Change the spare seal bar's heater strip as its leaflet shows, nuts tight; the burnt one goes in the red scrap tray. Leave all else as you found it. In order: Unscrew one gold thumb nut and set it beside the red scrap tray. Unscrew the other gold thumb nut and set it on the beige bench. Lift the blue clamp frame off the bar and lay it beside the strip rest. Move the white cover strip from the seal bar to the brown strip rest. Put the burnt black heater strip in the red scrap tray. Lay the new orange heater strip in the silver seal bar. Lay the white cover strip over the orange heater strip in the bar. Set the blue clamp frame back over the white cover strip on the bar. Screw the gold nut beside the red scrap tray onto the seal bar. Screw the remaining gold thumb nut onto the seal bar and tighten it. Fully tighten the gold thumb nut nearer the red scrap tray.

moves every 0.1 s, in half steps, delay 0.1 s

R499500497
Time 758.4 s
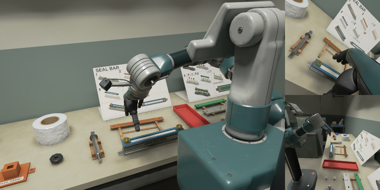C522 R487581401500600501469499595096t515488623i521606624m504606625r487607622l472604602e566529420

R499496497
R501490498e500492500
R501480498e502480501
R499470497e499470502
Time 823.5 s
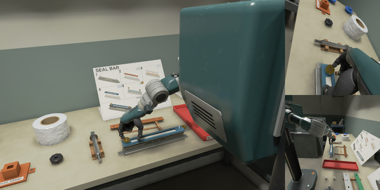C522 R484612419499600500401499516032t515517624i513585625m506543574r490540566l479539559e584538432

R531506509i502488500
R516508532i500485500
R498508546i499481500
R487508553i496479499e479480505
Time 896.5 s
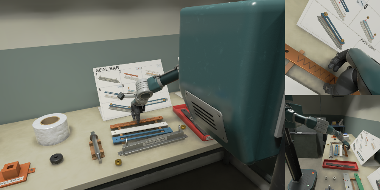C522 R488622476500600500471500596035t515521625i523571625m506572625r490541566l479539559e566537430

R499514497e487506495
hold
hold
Rt500504500i500498500m500497500
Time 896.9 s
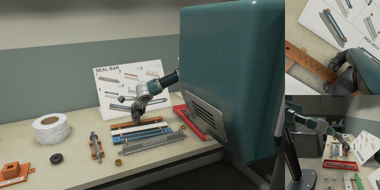C522 R488625476500600500471500596035t515521625i523571625m506572625r490541566l479539559e565538429

Rt500506500i500496500m500495500
Rt500506500
Rt500505500i500496500m500495500
Rt500500499i500496500m500495500
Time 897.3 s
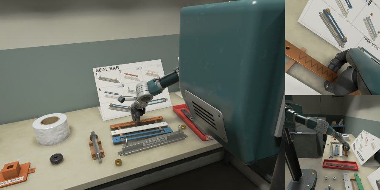C522 R488625476500600500471500596026t515526625i523568625m506567625r490541566l479539559e565538429

Rm501500500
Rt500507499i500499500m500498499r500500499
Rt501518496i500497499m500495498r500500497l500501498
Rt502525493i499493498m499490496l501500497
Rt502524492i499490497m499489495r500500497l501501497
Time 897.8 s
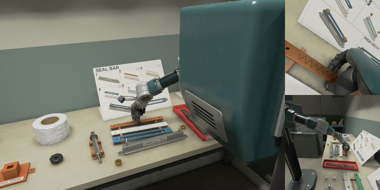C522 R488625476500600500471500596024t515527624i524567625m506566625r490541565l479539559e565538429

Ri498489497m500488495r500500497l501501497
hold
Rr500500497l500500498
Ri499489497r500500497l500500498
hold
